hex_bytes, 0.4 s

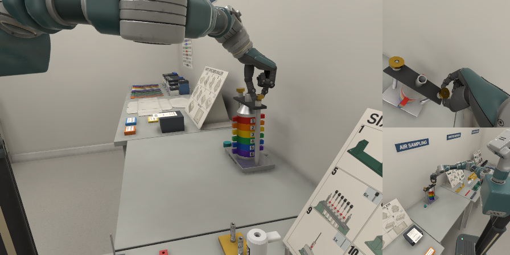R 189 147 724, 0 100 0, 98 0 18, 9, tips 5 30 124, 25 63 125, 6 45 69, -10 42 62, -21 41 56. Base. Camera 388, -2 31 95, 100 5 0

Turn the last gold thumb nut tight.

800800800800800800FFF8318117E97DC805800800800800800800800800800800800800800
